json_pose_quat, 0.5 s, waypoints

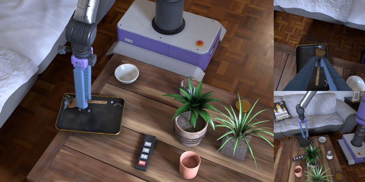R -26 -872 72, -12 2 -99, -13 99 4, 12. Camera 648 -1712 1427, -28 56 -78, 90 43 -2
{"arm": {"position": [-0.026, -0.872, 0.072], "rotation": [0.061, 0.067, -0.996, -0.016], "gripper": 0.012}}

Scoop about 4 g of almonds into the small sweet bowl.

{"arm": {"position": [-0.015, -0.865, 0.051], "rotation": [0.177, 0.092, -0.980, 0.006], "gripper": 0.000}}
